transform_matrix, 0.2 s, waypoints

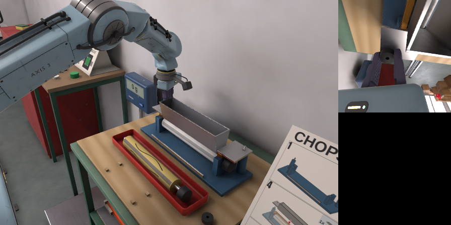R 711 169 118, 0 0 -100, -92 -39 0, 25. Base. Camera 213 -495 533, 53 69 -49, 79 -61 1
matrix: 0.395 -0.919 0.002 0.711 -0.919 -0.395 -0.004 0.169 0.004 -0.001 -1.000 0.118; gripper: 0.025
base: 0.000 0.000 0.000

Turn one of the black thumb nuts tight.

matrix: -0.039 -0.999 0.000 0.710 -0.999 0.039 -0.004 0.175 0.004 -0.001 -1.000 0.118; gripper: 0.000
